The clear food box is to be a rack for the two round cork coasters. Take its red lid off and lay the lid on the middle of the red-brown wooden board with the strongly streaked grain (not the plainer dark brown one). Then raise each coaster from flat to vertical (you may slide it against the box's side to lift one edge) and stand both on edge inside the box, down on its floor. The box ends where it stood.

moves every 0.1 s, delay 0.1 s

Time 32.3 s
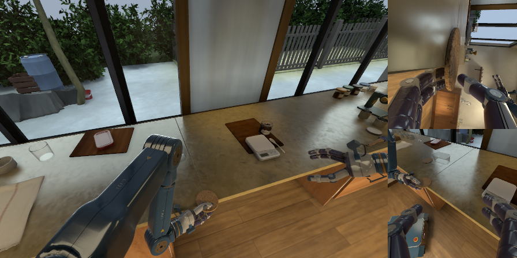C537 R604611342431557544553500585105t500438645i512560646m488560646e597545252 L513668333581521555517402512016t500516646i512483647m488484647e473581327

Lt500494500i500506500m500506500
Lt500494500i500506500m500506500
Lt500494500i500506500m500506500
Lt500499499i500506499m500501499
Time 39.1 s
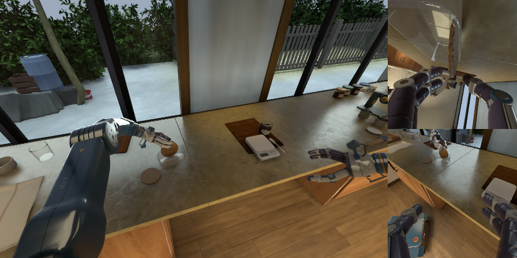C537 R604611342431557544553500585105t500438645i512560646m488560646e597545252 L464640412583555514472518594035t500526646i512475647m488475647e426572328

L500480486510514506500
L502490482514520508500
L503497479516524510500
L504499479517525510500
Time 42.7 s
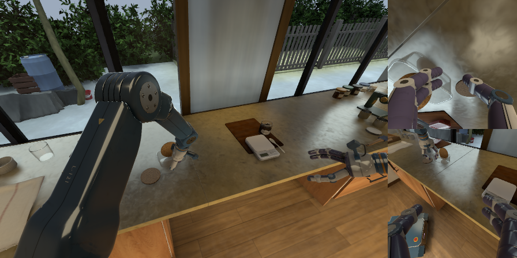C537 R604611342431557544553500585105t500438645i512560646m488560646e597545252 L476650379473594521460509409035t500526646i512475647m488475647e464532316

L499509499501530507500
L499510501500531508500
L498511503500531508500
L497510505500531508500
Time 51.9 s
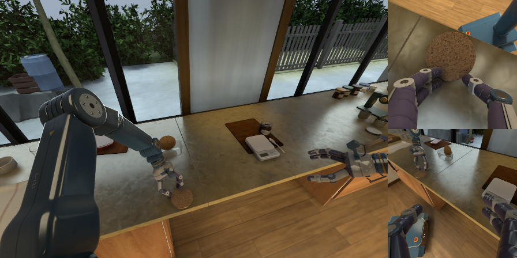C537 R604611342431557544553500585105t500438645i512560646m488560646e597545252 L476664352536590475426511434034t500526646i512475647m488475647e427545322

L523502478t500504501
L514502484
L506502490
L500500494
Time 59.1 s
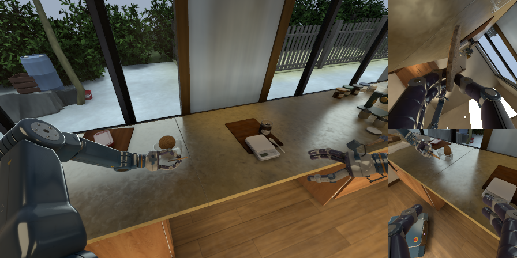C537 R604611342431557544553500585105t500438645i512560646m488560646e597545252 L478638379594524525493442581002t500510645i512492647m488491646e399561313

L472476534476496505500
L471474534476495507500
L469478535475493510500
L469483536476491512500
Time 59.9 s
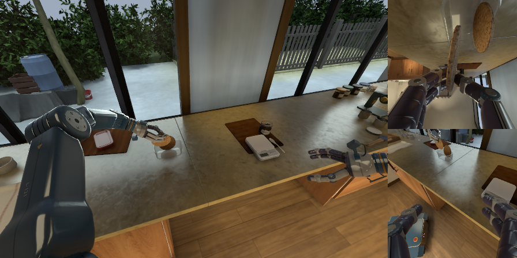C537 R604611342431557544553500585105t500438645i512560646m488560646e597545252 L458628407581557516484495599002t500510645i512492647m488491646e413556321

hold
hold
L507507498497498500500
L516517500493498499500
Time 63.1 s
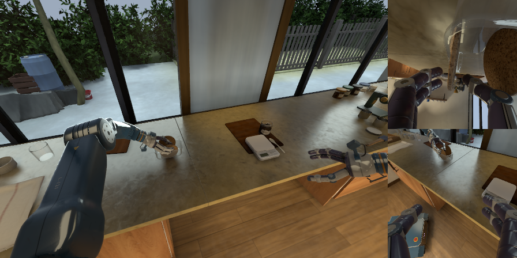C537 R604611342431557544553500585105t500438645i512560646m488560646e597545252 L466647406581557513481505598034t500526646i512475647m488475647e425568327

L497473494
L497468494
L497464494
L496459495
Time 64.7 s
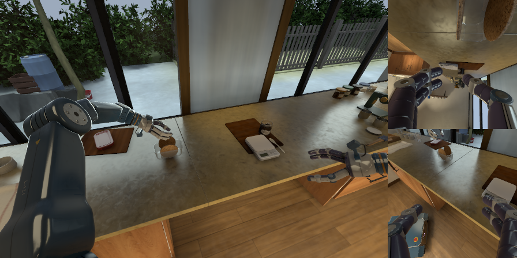C537 R604611342431557544553500585105t500438645i512560646m488560646e597545252 L466621405581558513481505598034t500526646i512475647m488475647e416551320

hold
hold
hold
hold
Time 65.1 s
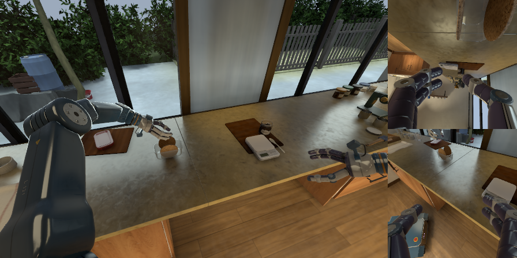C537 R604611342431557544553500585105t500438645i512560646m488560646e597545252 L466621405581558513481505598034t500526646i512475647m488475647e416551320

hold
hold
hold
hold
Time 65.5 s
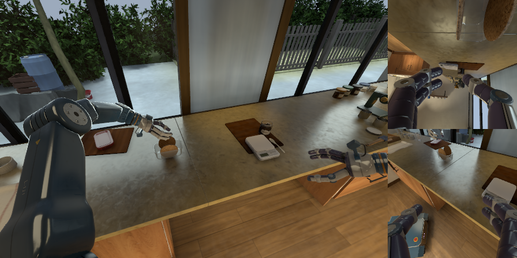C537 R604611342431557544553500585105t500438645i512560646m488560646e597545252 L466621405581558513481505598034t500526646i512475647m488475647e416551320

done
